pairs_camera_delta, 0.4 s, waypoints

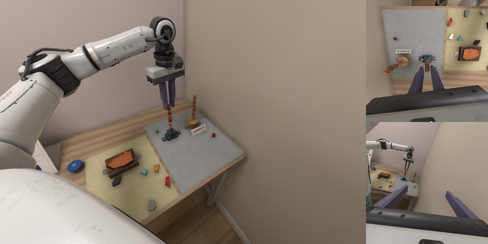R 393 59 -18, -27 -36 89, 89 -44 9, 128. L -58 -70 557, 0 74 68, -76 44 -48, 22. Base. Head 28 43. Camera 519, 0 -74 -68

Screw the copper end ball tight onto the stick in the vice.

R: position x=+0 y=+0 z=-1 | L: position x=+0 y=+0 z=+0 rotation rx=+0.1 ry=-34.8 rz=-32.4 grip=-1 | base forward=+0 left=+0 turn_left=+0.0
